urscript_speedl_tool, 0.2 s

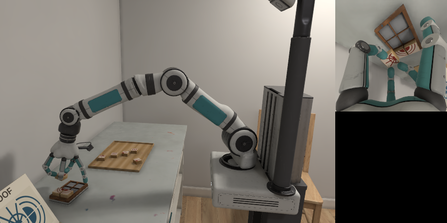R -418 486 892, -23 97 -5, -28 -12 -95, 33, tips 0 -26 133, 93 -30 143, 14 19 133, -14 19 133, -93 -30 143. Base. Camera 566, 0 24 97, 100 -1 0

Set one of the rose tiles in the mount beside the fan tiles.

speedl(in_tool([0.056, -0.010, 0.066, 0.09, 0.31, 0.00]), a=5)
rq_move(226)
set_thumb([0.000, 0.000, 0.000])
set_index([0.000, 0.000, 0.000])
set_middle([0.000, 0.000, 0.000])
set_ring([0.000, 0.000, 0.000])
set_little([0.000, 0.000, 0.000])
set_base([0.000, 0.000, 0.00])
